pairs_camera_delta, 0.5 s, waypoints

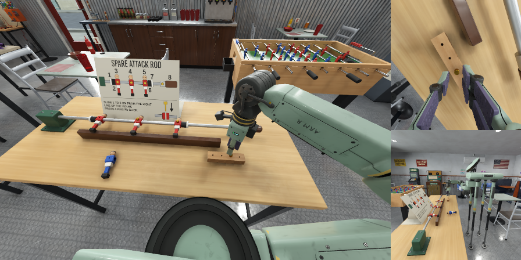R 138 66 490, -1 68 74, 54 -61 57, 25. Base. Camera 493, 0 -68 -74

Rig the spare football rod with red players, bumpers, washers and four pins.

position x=+5 y=+11 z=+8 rotation rx=+0.0 ry=+1.4 rz=+1.1 | base forward=+0 left=+0 turn_left=+0.0
